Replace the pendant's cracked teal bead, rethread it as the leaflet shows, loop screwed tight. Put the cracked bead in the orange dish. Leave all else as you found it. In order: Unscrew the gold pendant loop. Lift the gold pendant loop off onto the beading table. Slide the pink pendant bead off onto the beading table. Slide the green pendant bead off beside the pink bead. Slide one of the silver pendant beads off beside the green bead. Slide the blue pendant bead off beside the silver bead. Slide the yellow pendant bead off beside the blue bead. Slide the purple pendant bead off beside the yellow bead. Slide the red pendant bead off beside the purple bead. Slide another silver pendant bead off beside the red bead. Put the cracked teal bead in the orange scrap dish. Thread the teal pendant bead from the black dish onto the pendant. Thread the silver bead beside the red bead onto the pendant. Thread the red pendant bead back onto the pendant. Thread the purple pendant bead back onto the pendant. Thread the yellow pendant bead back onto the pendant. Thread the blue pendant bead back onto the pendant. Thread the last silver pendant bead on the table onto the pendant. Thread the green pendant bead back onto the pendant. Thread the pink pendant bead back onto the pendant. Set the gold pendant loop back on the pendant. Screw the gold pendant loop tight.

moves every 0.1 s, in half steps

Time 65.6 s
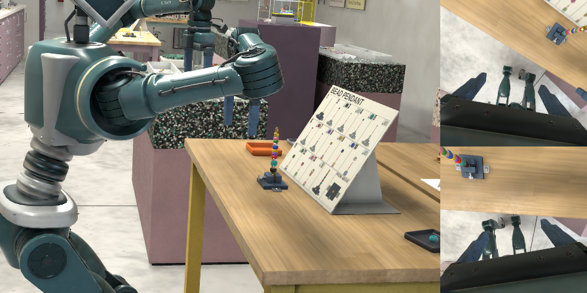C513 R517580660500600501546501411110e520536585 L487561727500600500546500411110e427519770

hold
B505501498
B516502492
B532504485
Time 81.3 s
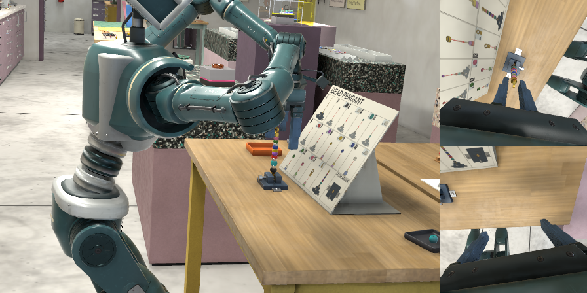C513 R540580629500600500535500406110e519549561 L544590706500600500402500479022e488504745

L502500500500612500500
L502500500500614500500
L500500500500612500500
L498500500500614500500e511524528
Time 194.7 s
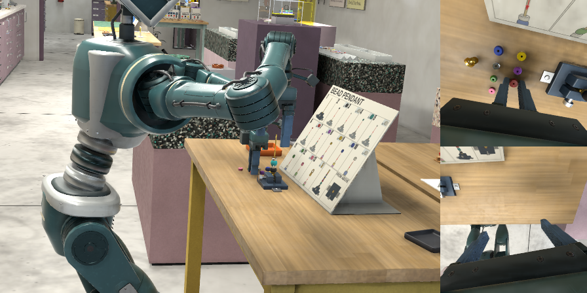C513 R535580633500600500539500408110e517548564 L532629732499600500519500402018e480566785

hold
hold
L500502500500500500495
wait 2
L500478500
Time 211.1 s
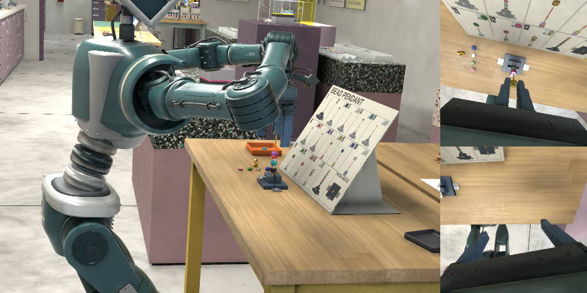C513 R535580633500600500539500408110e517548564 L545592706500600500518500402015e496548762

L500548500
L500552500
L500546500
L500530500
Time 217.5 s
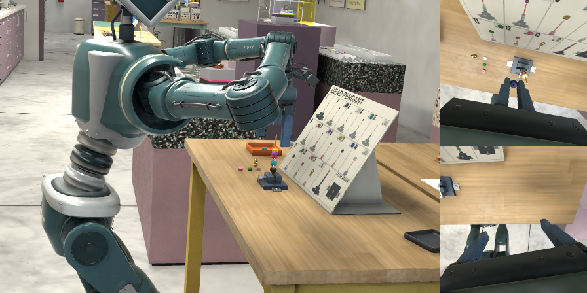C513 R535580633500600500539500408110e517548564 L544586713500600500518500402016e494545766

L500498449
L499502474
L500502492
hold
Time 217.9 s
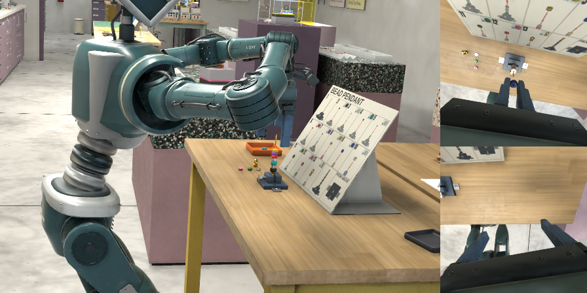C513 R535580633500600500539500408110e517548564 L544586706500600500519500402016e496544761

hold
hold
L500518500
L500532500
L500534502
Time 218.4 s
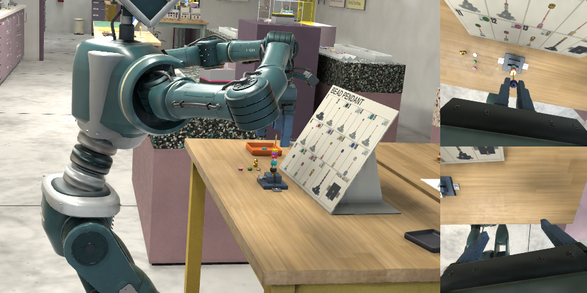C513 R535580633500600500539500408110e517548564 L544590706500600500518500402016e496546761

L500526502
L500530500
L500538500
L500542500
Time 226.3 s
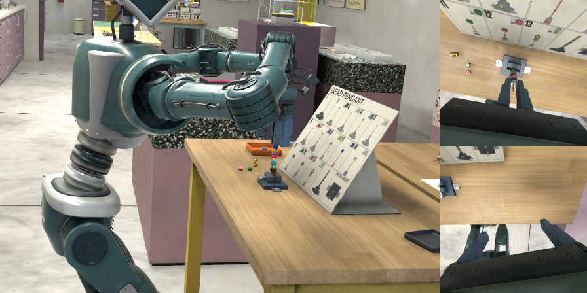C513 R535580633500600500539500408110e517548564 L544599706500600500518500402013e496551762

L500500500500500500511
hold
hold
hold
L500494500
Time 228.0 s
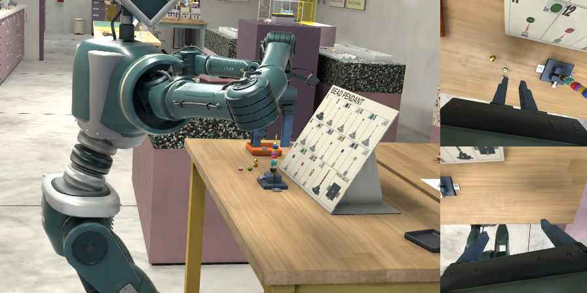C513 R535580633500600500539500408110e517548564 L532611738500600500518500402024e477558788

L488572533
L493552516
L499530504
L498514502
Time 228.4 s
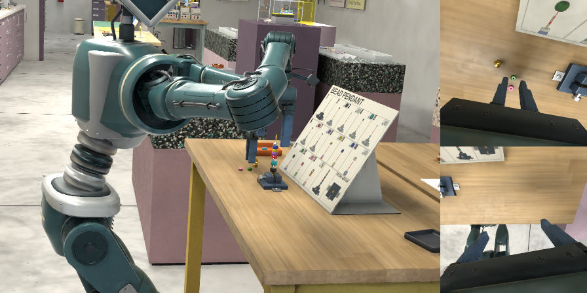C513 R535580633500600500539500408110e517548564 L530623742500600500518500402024e474564791

hold
hold
hold
L500522500
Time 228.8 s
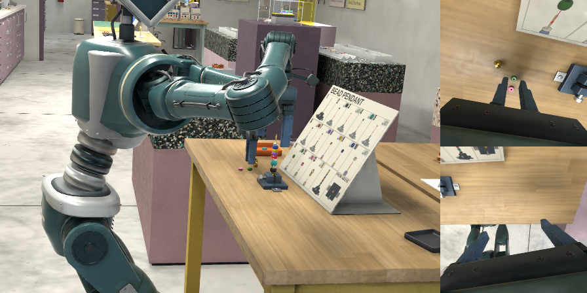C513 R535580633500600500539500408110e517548564 L530623742500600500518500402024e474564791

L500540500500500500486
L500534500
hold
L500502500
hold
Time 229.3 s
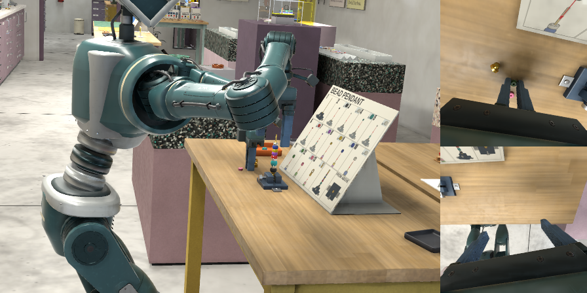C513 R535580633500600500539500408110e517548564 L530629742500600500518500402014e474567791

L500502500500500500496
L500502500500500500505
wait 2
L500480500
L502458498
L506430487
L509414472
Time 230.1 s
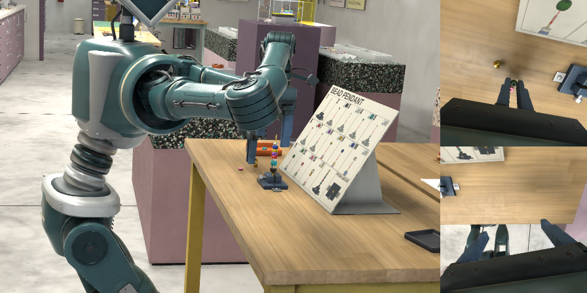C513 R535580633500600500539500408110e517548564 L531621741500600500518500402014e475563791

L516406456
L519410448
L522412445
L522414443
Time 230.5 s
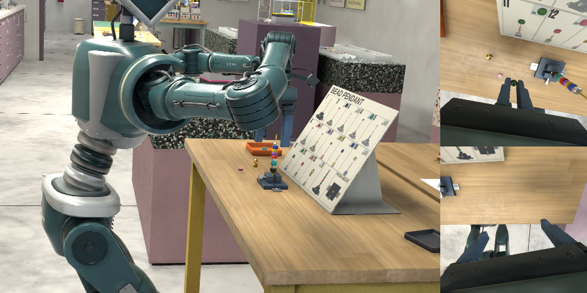C513 R535580633500600500539500408110e517548564 L534602731500600500518500402014e482554784

L524418434e541450445
L527432426e541452437
L531452419e543468429
L531474419e541484427
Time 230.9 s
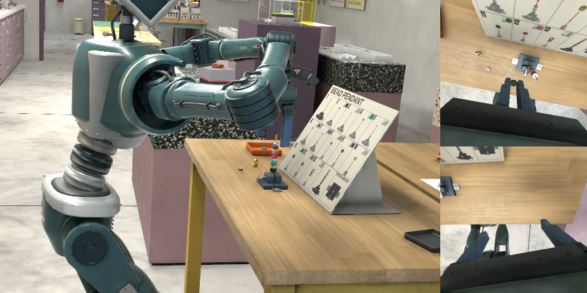C513 R535580633500600500539500408110e517548564 L540587716500600500518500402014e491545771

L528490432e529488439
L519498452e520494455
L510500476
L502500491
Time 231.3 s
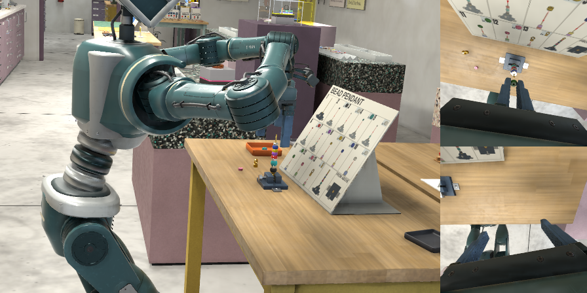C513 R535580633500600500539500408110e517548564 L544586706500600500518500402014e496544761

hold
hold
L500518500
L500534500
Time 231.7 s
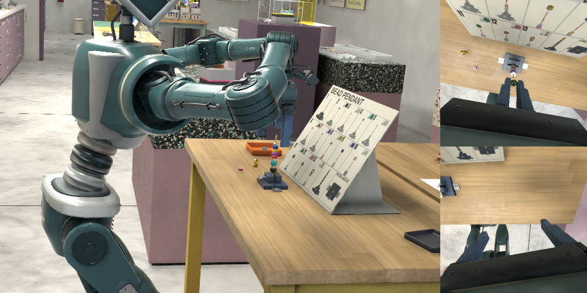C513 R535580633500600500539500408110e517548564 L544588706500600500518500402014e496544761

L500534502
L500526500
L500528500
L500534500
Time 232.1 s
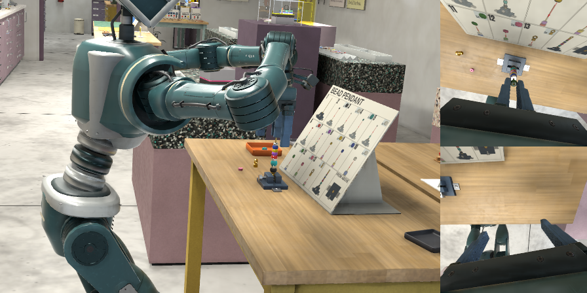C513 R535580633500600500539500408110e517548564 L544595706500600500518500402014e496548762

L500528500
L500514500
L500504500
hold
hold
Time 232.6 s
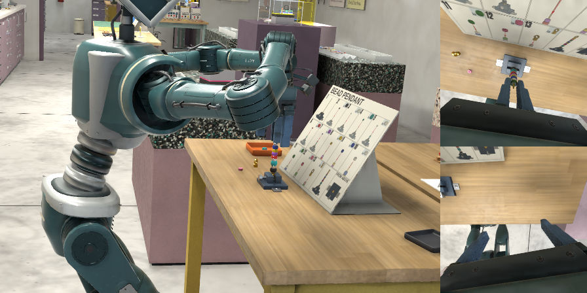C513 R535580633500600500539500408110e517548564 L544598706500600500518500402014e496550762

L500500500500500500511
hold
hold
hold
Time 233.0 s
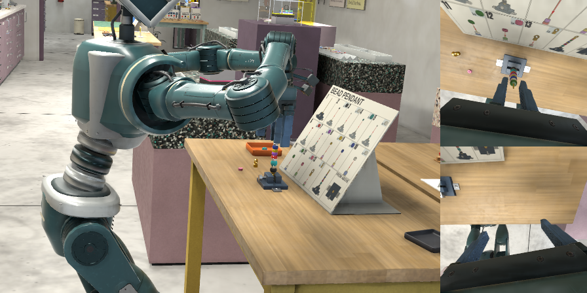C513 R535580633500600500539500408110e517548564 L544598706500600500518500402025e496550762

L500488500
L500464500
L494442509
L483432528
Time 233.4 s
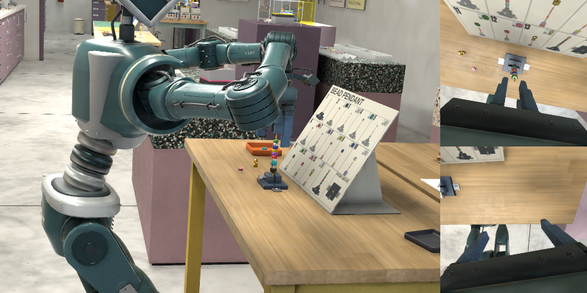C513 R535580633500600500539500408110e517548564 L543589707500600500518500402025e496547762

L471450552
L459482573
L456524578
L460554569
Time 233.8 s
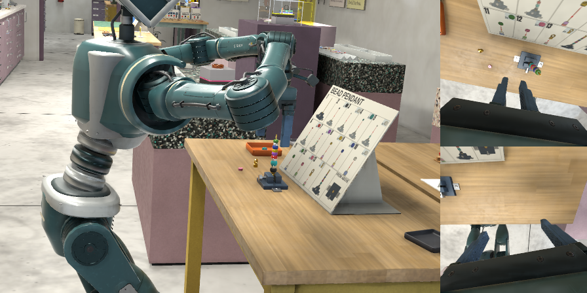C513 R535580633500600500539500408110e517548564 L535588721500600500518500402025e488545775

L465572560
L468580555
L468584555
L469584553
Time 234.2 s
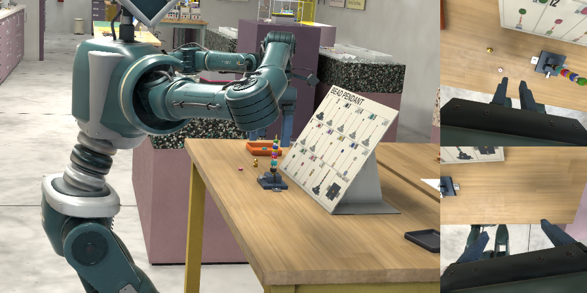C513 R535580633500600500539500408110e517548564 L528605733500600500518500402025e479554787

L471582548
L473580542
L481568530
L491550516
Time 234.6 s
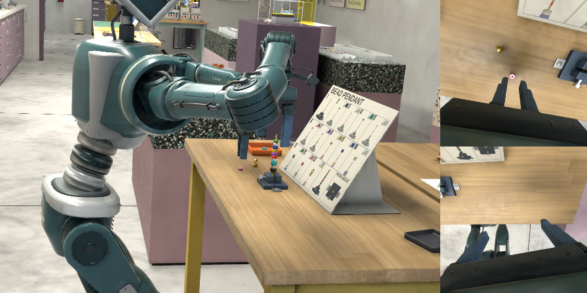C513 R535580633500600500539500408110e517548564 L524620740500600500518500402025e471563793

L497530507
L498516502
L500508500
hold
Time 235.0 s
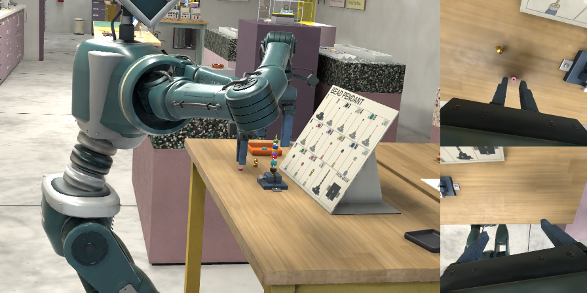C513 R535580633500600500539500408110e517548564 L523624741500600500518500402025e471565794

hold
hold
L500520500
L500538500500500500485
L500532500
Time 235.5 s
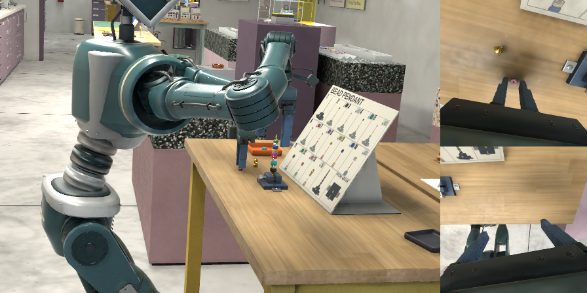C513 R535580633500600500539500408110e517548564 L523627741500600500518500402020e471566793

L500512500
hold
hold
L500502500500500500496
L500502500500500500504
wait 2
L500480498
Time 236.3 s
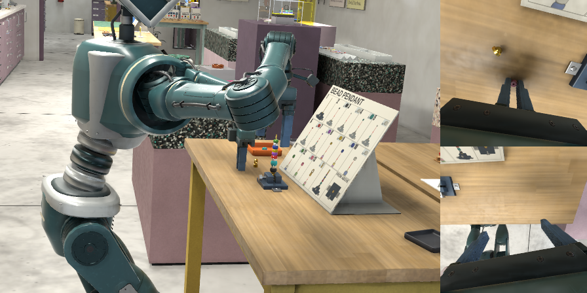C513 R535580633500600500539500408110e517548564 L523628741500600500518500402013e471567793

L501456496
L510430486
L517416472e527456483
L525410459e539450472
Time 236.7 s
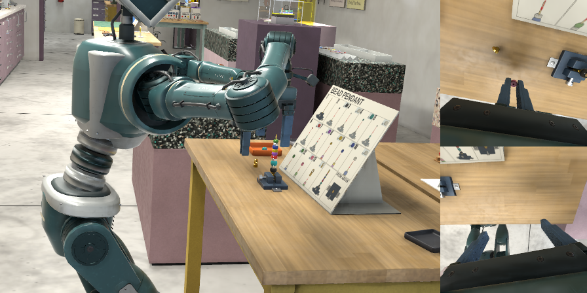C513 R535580633500600500539500408110e517548564 L526613737500600500518500402013e473561792

L529408450
L530412445
L532414445
L537422438
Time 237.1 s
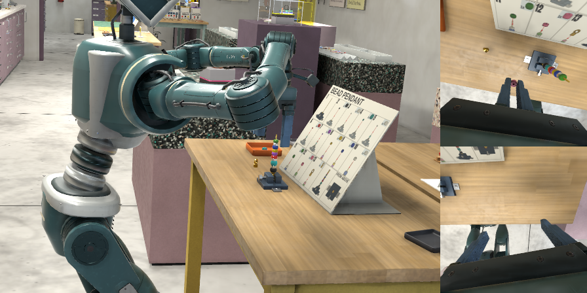C513 R535580633500600500539500408110e517548564 L533595725500600500518500402013e483551783

L542432431
L547452424
L546472422
L539490436
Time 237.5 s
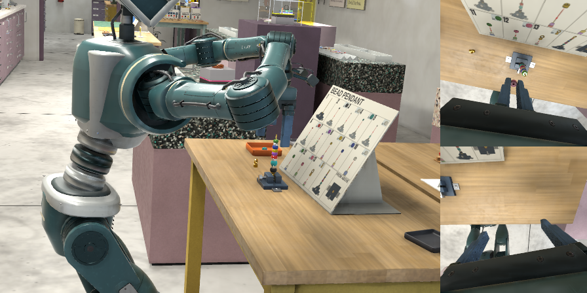C513 R535580633500600500539500408110e517548564 L542586710499600500518500402013e493545767

L528498454
L514502477
hold
hold
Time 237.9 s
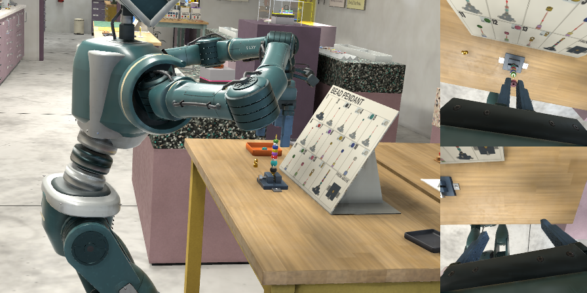C513 R535580633500600500539500408110e517548564 L544586706500600500518500402013e496544761

hold
L500518500
L500532500
L500534502
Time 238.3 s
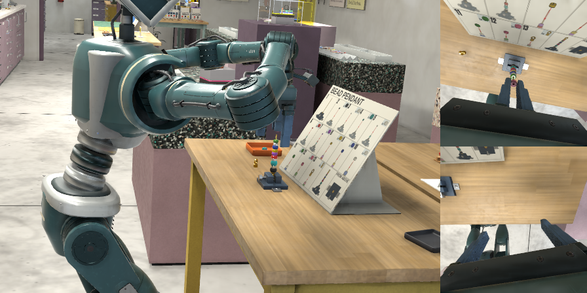C513 R535580633500600500539500408110e517548564 L544590706500600500518500402013e496546761

L500524502
L500520500
L500518500
L500514500
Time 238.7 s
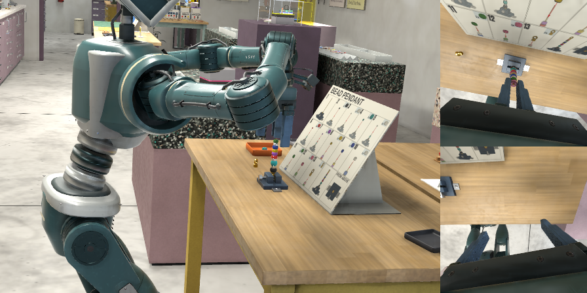C513 R535580633500600500539500408110e517548564 L545594706500600500518500402013e496549762

L500510500
hold
L500502500
hold
hold
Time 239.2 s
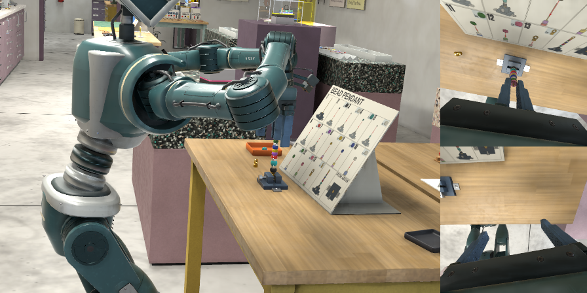C513 R535580633500600500539500408110e517548564 L544595706500600500518500402013e496549762

L500500500500500500511
hold
hold
hold
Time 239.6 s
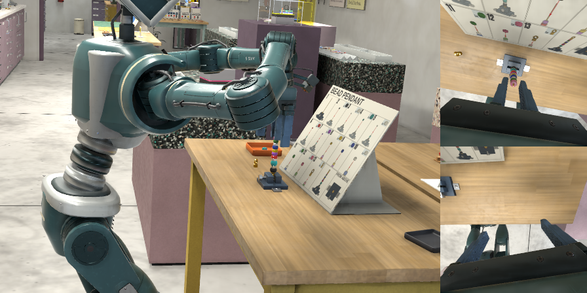C513 R535580633500600500539500408110e517548564 L544595706500600500518500402024e496549762

L500492500500492500500
L500476500500478500500
L498458511500470500500
L493442530500466500500
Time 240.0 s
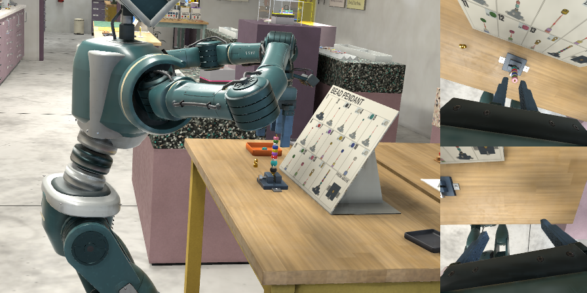C513 R535580633500600500539500408110e517548564 L544589707500600500534500406024e496547762

L490452557500466500500
L485482582500466500500
L483516593500466500500
L485544592500464500500
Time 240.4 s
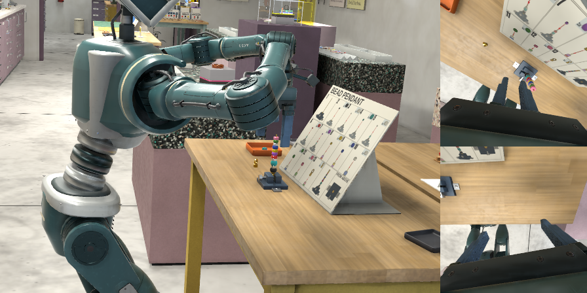C513 R535580633500600500539500408110e517548564 L541587724501600500556500417024e489545773

L485562584500466502500
L486570578500466502500
L486570576500466500500
L486572576500466500500
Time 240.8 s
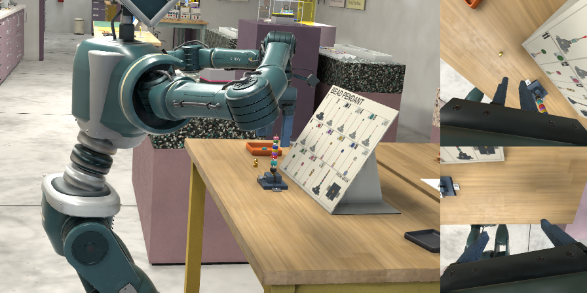C513 R535580633500600500539500408110e517548564 L538602740500600500575500434024e481552785

L488572574500464500500
L488572567500464500500
L491566551500466500500e470524524
L493554528500466500500
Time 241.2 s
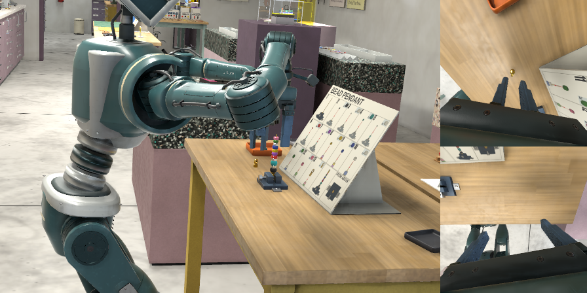C513 R535580633500600500539500408110e517548564 L536616753500600500589500455024e473559792

L498534511500448500500
L500516502500416500500
L502502500500394500500
L500500500500386500500
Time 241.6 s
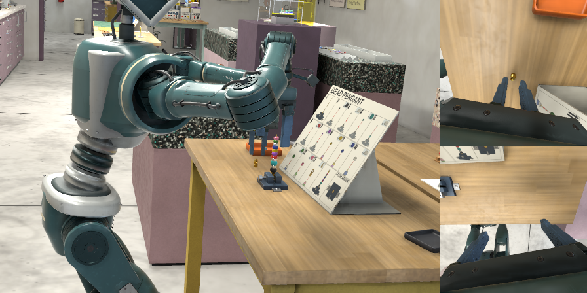C513 R535580633500600500539500408110e517548564 L536619753500600500599500515024e472561793

L500500500500384502500
L500500500500384502500
L500498498500384500500
L500500500500386500500e502494500
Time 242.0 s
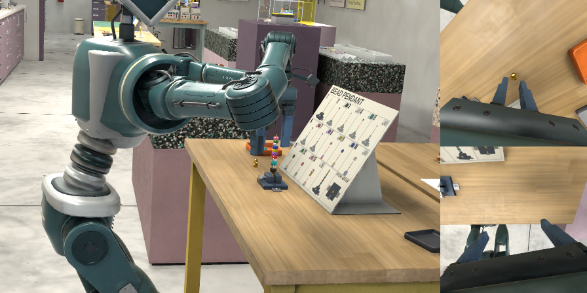C513 R535580633500600500539500408110e517548564 L536619753500600500556500583024e472562793

L500500500500386500500
L500500500500384502500
L500500500500384502500
L500500500500382500500
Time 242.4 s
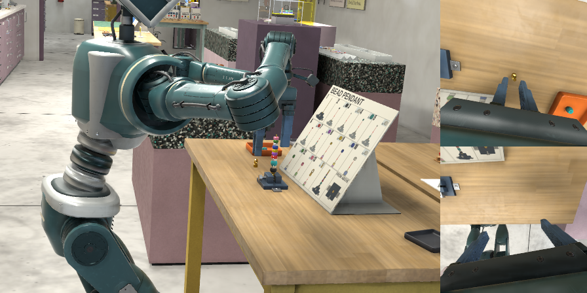C513 R535580633500600500539500408110e517548564 L536619753500600500476500597024e472562793

L500500500500384500500
L500500500500386500500
L500500500500412502500
L500500500500452500500
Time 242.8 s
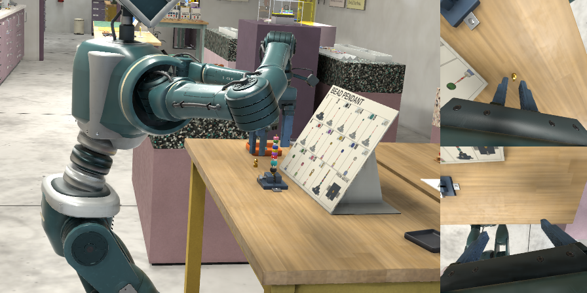C513 R535580633500600500539500408110e517548564 L536619753500600500419500559024e472563793

L500500500500484500500
hold
hold
L500514500
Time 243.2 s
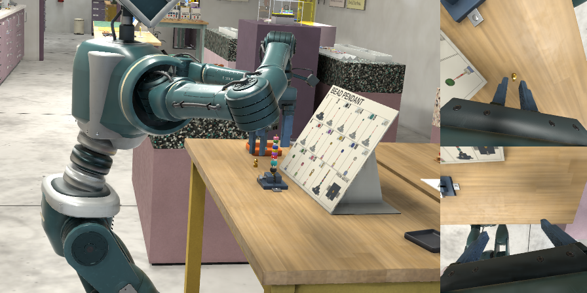C513 R535580633500600500539500408110e517548564 L536619753500600500417500556024e472563793

L500528500
L498534500
L500528500
L500518500
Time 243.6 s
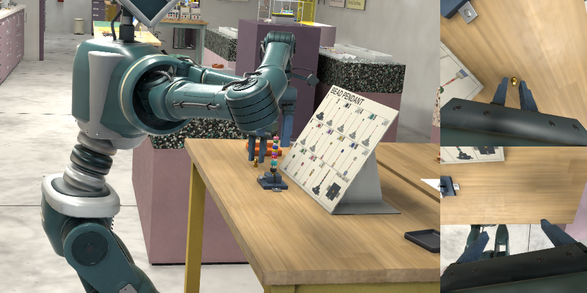C513 R535580633500600500539500408110e517548564 L536626753500600500417500556024e472566793

hold
hold
L500498500500500500476
hold
